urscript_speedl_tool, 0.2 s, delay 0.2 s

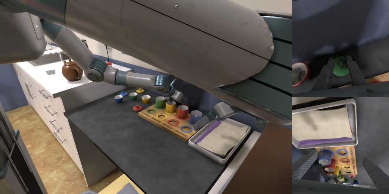R 243 418 575, -25 80 54, -91 0 -43, 128. L 211 518 911, 58 71 41, 58 0 -82, 36. Base. Camera 1331, -2 45 89, 100 4 0

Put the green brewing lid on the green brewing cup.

speedl(in_tool([0.000, 0.000, 0.000, 0.00, 0.00, 0.00]), a=5) # right
rq_move(1) # right
speedl(in_tool([0.000, 0.000, 0.000, 0.00, 0.00, 0.00]), a=5) # left
rq_move(194) # left
set_base([0.000, 0.000, 0.00])
